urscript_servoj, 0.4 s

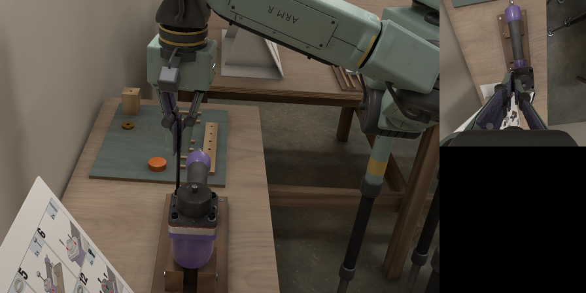R joints -64 121 74 84 60 107 -89, 702 121 268, 0 0 -100, -87 50 0, 4. Torso joints 580. Camera 898 758 666, -32 -79 -52, -94 34 6
servoj([-1.1149, 2.1033, 1.2851, 1.4596, 1.0446, 1.8704, -1.5511])
rq_move(247)
set_torso([0.580])

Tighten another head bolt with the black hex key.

servoj([-1.0993, 2.1001, 1.2888, 1.4464, 1.0547, 1.8750, -2.3175])
rq_move(255)
